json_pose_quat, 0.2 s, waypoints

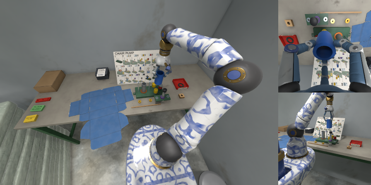R 479 -87 260, 0 -1 -100, 54 84 0, 52, tips 0 -34 146, 28 17 146, -30 18 146. Base. Head -10 51. Camera 15 138 679, 61 -11 -78, -17 -99 0
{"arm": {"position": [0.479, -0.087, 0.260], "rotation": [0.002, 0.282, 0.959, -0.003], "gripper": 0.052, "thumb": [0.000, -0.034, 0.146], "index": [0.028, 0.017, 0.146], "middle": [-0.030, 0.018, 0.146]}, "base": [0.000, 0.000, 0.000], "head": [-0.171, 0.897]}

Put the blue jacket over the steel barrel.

{"arm": {"position": [0.505, -0.043, 0.265], "rotation": [0.006, 0.282, 0.959, -0.002], "gripper": 0.037, "thumb": [0.000, -0.018, 0.140], "index": [0.008, 0.006, 0.138], "middle": [-0.009, 0.006, 0.138]}, "head": [-0.173, 0.894]}
